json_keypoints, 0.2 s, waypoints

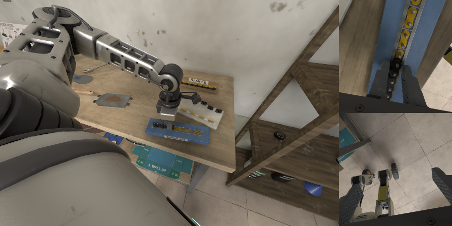R 373 -279 235, 0 0 -100, 0 -100 0, 110. L 329 227 44, 0 0 -100, -87 -49 0, 21. Base. Head 39 48. Camera 102 49 429, 53 42 -74, 62 -78 0
{"right": {"points": [372.7, -279.3, 355.4, 372.8, -214.3, 235.4, 372.7, -344.3, 235.4]}, "left": {"points": [328.8, 227.2, 164.1, 311.1, 217.0, 44.1, 346.6, 236.8, 44.0]}, "base": [0.0, 0.0, 0.000], "head": [0.674, 0.832]}

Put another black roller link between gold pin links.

{"right": {"points": [372.5, -279.3, 355.4, 372.7, -214.3, 235.4, 372.5, -344.3, 235.4]}, "left": {"points": [333.5, 227.0, 177.0, 315.4, 214.4, 57.1, 351.0, 239.7, 57.0]}, "base": [-0.2, 0.0, 0.000]}
